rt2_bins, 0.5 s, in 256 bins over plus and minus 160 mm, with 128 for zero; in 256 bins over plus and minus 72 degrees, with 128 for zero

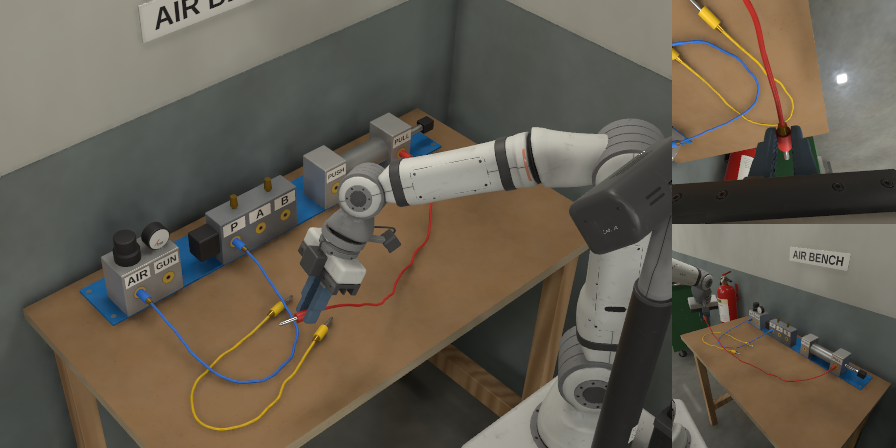R 373 334 185, 9 42 -90, -98 20 0, 14. Base. Camera -517 1037 1314, 58 -50 -64, -64 -77 1

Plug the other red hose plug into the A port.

0 213 70 113 128 129 63 255 128 128 128
